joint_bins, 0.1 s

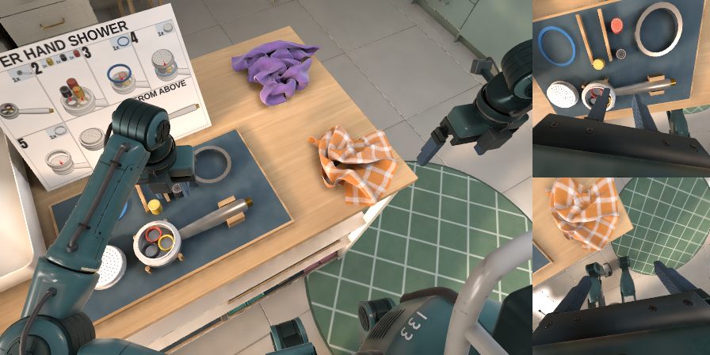R joints 100 42 -66 110 -71 115 -106, 380 -170 219, 0 0 -100, 0 -100 0, 110. L joints 103 65 -87 97 98 -104 26, 448 354 147, 0 -1 -100, -14 -99 1, 39. Torso joints 271. Base. Camera 126 265 751, 46 -14 -88, -22 -97 4

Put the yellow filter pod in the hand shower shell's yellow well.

128 128 128 128 128 128 128 255 122 129 127 119 123 134 115 91 128 128 128 128
